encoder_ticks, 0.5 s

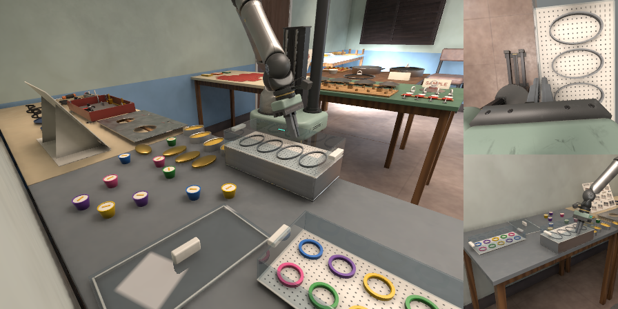R joints 15 28 61 126 -19 27 -35, 355 307 106, -1 34 -94, 100 1 0, 5. Torso joints 471. Base. Camera 1038 700 405, -63 -64 -43, -70 71 -4
2223,2369,2740,3483,1830,2359,1649,5,471,0,0,2048

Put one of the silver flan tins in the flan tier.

2236,2362,2755,3480,1839,2371,1643,20,471,0,0,2048
